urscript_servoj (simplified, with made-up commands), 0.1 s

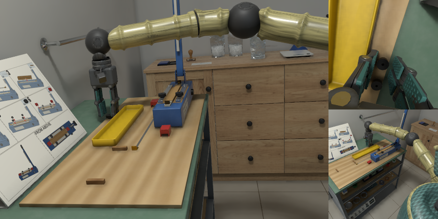R joints 106 10 65 45 117 85 -73, 1005 -67 41, 0 1 -100, 97 23 0, 32. Torso joints 423. Base. Camera 331 887 353, 42 -87 -28, -91 -41 -10
servoj([1.8415, 0.1785, 1.1258, 0.7860, 2.0414, 1.4900, -1.2735])
rq_move(181)
set_torso([0.423])
set_base([0.000, 0.000, 0.0000])

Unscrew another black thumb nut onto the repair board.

servoj([1.8821, 0.1806, 1.1318, 0.7878, 2.0571, 1.5283, -1.1990])
set_base([0.000, 0.000, 0.0001])
